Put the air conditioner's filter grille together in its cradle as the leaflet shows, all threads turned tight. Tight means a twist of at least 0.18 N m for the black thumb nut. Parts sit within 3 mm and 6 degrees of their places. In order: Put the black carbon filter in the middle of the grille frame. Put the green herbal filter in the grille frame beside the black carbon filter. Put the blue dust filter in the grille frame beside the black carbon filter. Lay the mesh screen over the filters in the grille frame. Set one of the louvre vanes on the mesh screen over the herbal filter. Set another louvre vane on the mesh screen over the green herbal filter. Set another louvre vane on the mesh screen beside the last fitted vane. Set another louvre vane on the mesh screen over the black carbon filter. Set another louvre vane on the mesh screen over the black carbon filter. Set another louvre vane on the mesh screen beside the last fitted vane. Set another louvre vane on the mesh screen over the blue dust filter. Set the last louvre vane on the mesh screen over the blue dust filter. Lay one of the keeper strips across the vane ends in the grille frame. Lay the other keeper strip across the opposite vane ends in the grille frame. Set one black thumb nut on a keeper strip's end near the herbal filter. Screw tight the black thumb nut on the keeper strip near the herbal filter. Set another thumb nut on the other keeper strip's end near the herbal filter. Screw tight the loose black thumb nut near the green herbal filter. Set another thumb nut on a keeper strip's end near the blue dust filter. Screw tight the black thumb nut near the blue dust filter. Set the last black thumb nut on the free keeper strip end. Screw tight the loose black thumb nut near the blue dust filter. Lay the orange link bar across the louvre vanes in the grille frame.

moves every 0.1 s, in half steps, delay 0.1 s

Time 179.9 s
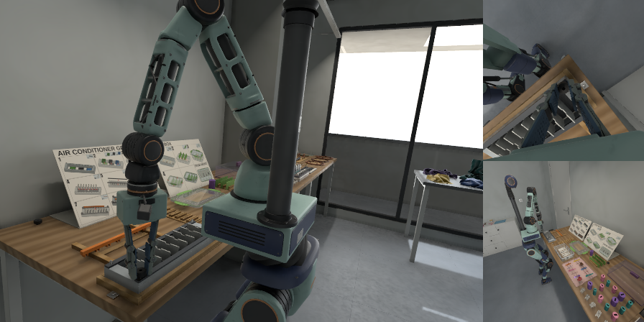C510 R449591393500600500415500447023e472439416

R500504500498616501500
R500504500500612500500
R500504500500592500500
R500504500500568500513
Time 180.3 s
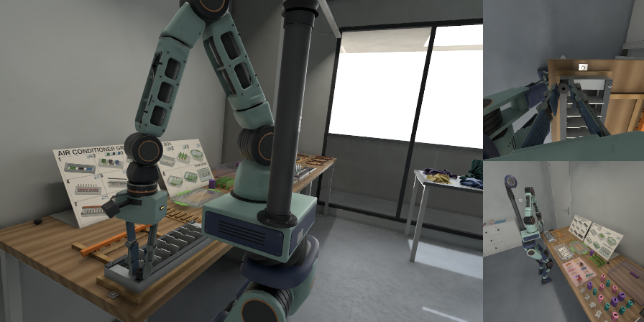C510 R449591393500600500405500530023e475439411

R500504500500536500500
hold
hold
hold
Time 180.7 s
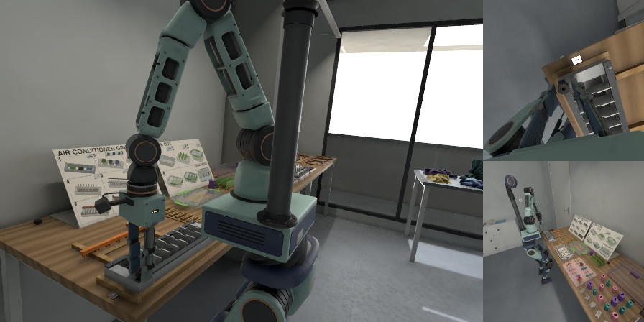C510 R449592393500600500419500558036e476439408

hold
R500500500500476500500
R500500500500448500500
R500500500500418500500
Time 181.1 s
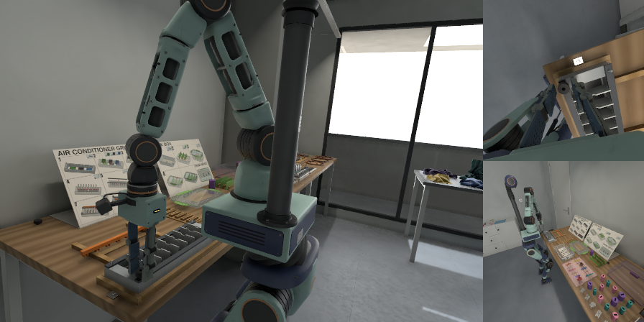C510 R449592393500600500412500547036e476439409

R500500500500396500500
R500500500500386500500
R500500500500384500500
R500500500500384500500
